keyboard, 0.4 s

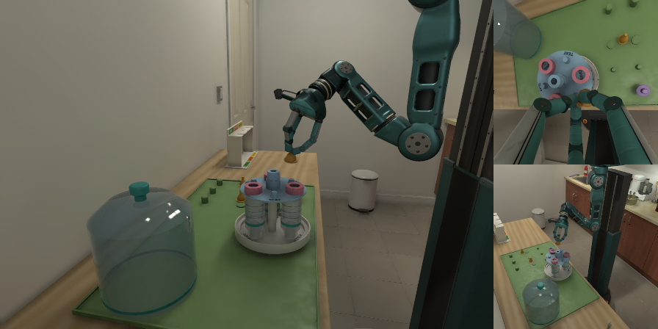R 117 181 737, -40 91 -13, 69 39 61, 4, tips 0 -5 151, 11 7 152, -11 7 152. Base. Camera 421, 0 30 96, 100 1 0

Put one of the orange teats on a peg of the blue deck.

> a31 r10 s68 k4 q15 l2 x4 middle -1 -1 0
